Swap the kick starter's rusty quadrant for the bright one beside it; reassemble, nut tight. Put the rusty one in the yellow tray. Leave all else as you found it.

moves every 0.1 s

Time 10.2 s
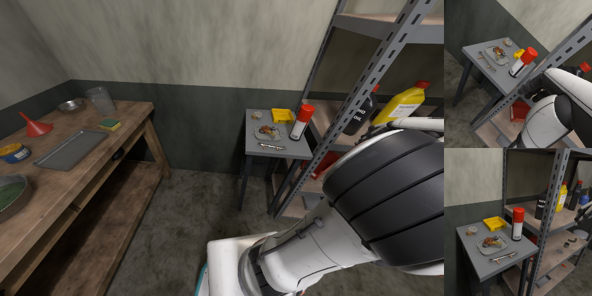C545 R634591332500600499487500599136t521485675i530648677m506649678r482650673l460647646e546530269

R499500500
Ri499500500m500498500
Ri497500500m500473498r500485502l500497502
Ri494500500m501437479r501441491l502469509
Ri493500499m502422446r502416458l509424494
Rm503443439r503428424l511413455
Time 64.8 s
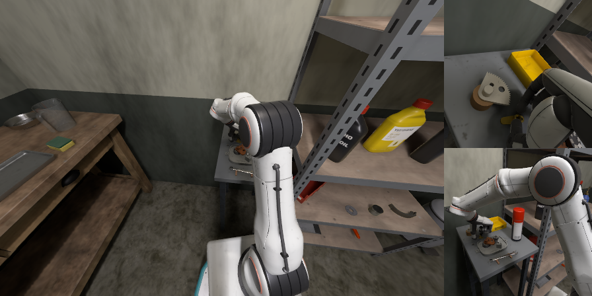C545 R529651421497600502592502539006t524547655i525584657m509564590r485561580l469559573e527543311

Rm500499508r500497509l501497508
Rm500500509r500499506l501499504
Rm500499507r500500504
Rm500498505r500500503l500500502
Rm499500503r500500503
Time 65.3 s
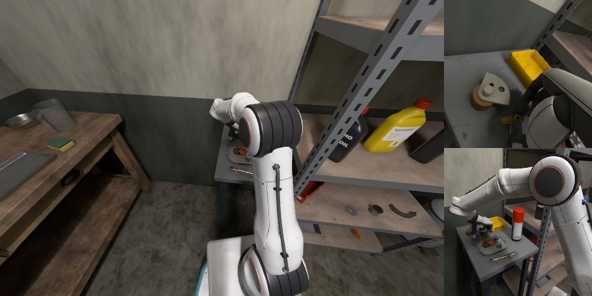C545 R529651421497600502592502539007t524547655i525587657m509562602r486558588l469557579e527543311

Rm499500503r500500503
R500497499r500500503l501500502
R501488498i500499500r500500503l501500502
R502479495t501497500i500502500m500501501
R509475482l500499502
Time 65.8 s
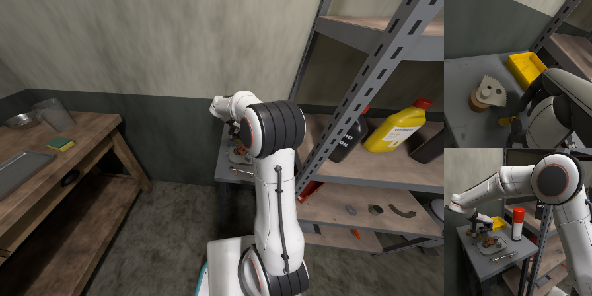C545 R529646420497600502592502539007t524546655i525588657m509561605r486557594l470556583e528542309

R515478468499501499500t500497500
R519480460t499496500i499503500l501499501
R520482458498501498500t500498500i500502500
R520484459498502498500t499495500i499504500
R518486464t500499500i500501500
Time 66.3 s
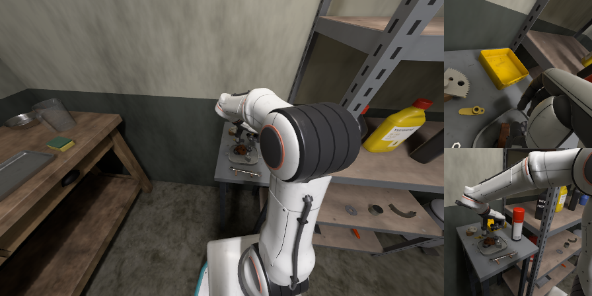C545 R539636400499600502593500537014t524541655i525592657m509562606r486557594l470555584e533533289

R513490473498501499500t499496500i499503500
R509493482t500498500
R504497491
hold
hold
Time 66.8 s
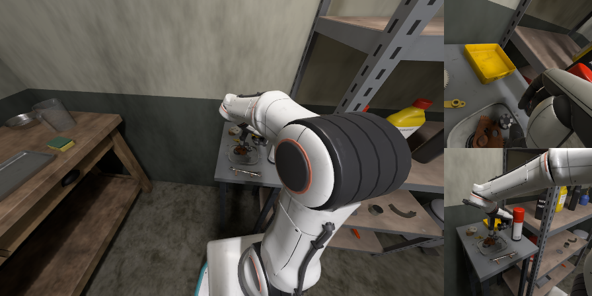C545 R543633392500600500593500536019t524538655i524595657m509562606r486557594l470555584e536531281

hold
hold
R499506503
R498512505
R499516504
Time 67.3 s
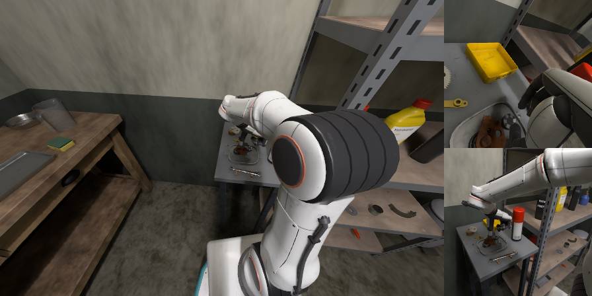C545 R542635393500600500593500536019t524538655i524595657m509562606r486557594l470555584e535532284

R500515501
R500511500
R500507499
R500503499
hold
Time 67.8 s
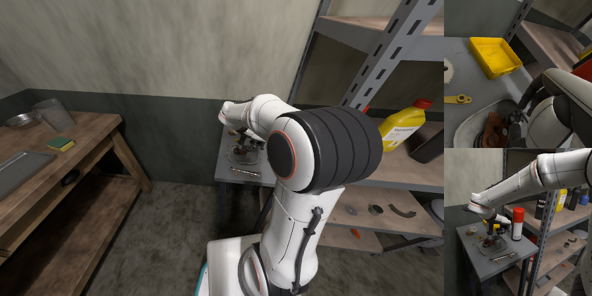C545 R542641394500600500593500536019t524538655i524595657m509562606r486557594l470555584e534532286

hold
Rt501505500i501496500
Rt501507500i501494500
hold
Rt500498500i501494500
Ri500499499
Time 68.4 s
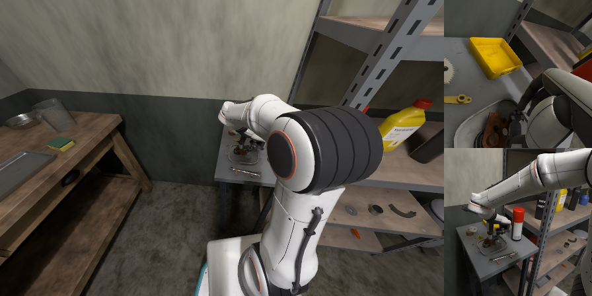C545 R542641394500600500593500536012t525543655i525590657m509562606r486557594l470555584e534532286

Rt500500498i500496498m500500498r500500499l500500499
Rt501507498i501493497m500499495r500500496l500500496
Rt500509497i501491497l501500496
Rm500500495r500500496l501501496
R501497500m500500495r500500496l501501496
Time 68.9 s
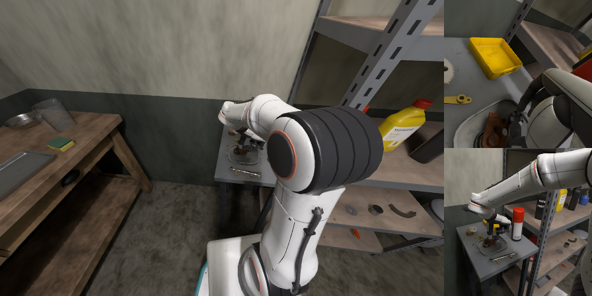C545 R542641394500600500593500536012t524541655i525588657m509561600r486557590l470556580e534532286

R501494499t501509497r500500496
R501489499m500500496r500501496l500501497
R500487499m500500496r500501496l500501497
R500487499
R500489499m500500496r500501496l500501497
